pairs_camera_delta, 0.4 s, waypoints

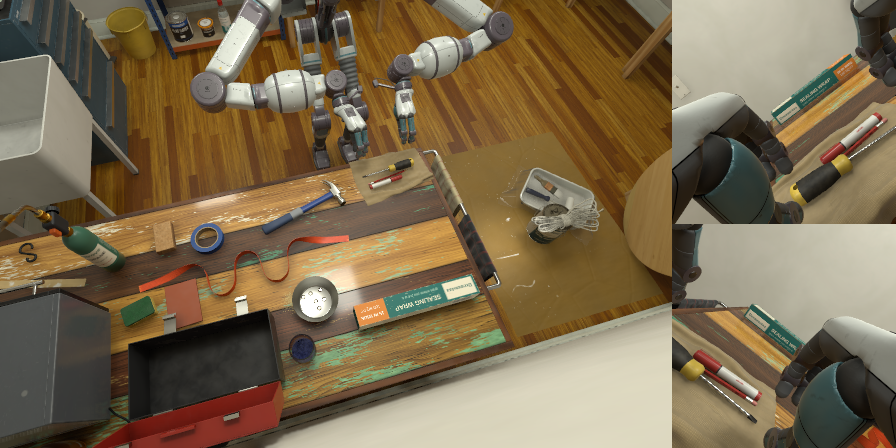R 85 -282 1373, 12 80 58, 37 51 -78, 35, tips 22 31 153, 30 86 154, 6 87 154. L 264 -339 1403, 13 80 58, -12 -57 81, 33, tips 22 -33 152, 30 -85 154, 6 -88 154. Base. Camera 1192, 0 -44 -90

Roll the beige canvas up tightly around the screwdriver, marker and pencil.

R: position x=+51 y=+141 z=-55 rotation rx=+23.4 ry=-5.6 rz=+3.0 grip=-1 thumb thumb_x=-1 thumb_y=-1 thumb_z=+0 index index_x=+0 index_y=+0 index_z=+1 middle middle_x=+0 middle_y=-2 middle_z=+0 | L: position x=+65 y=+115 z=-41 rotation rx=+23.3 ry=-7.3 rz=+1.8 grip=+7 thumb thumb_x=-1 thumb_y=+5 thumb_z=+1 index index_x=+0 index_y=-4 index_z=+1 middle middle_x=+0 middle_y=+0 middle_z=+1
